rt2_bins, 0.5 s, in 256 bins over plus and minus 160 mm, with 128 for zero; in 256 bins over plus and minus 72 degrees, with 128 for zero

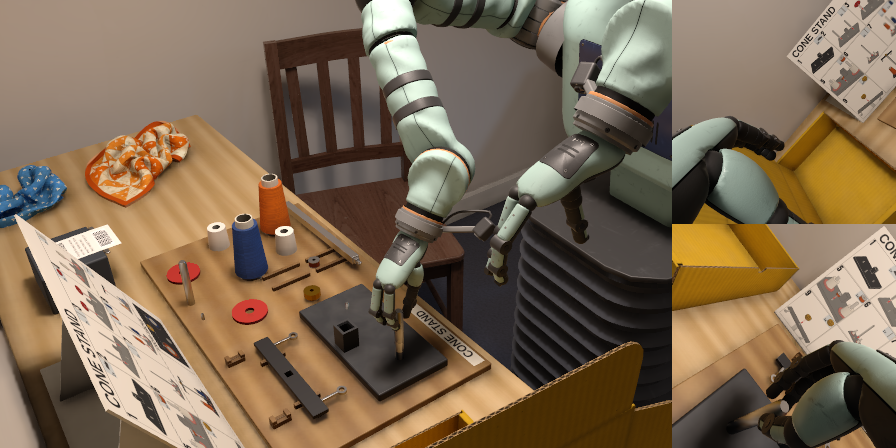R 502 24 107, -1 0 -100, 97 23 -1, 12, tips 14 28 104, 21 54 106, 5 51 105. L 500 269 359, 0 0 -100, -100 0 0, 81, tips 13 10 103, 18 -89 104, 3 -90 105. Base. Camera 892 671 747, -36 -76 -54, -88 46 -6

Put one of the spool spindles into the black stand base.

0 129 129 128 128 127 217 221 128 128 128 128 128 128 128 128 128 128 128 128 128 128 128 0 128 128 128 128 128 128 128 128 128 128 128 128
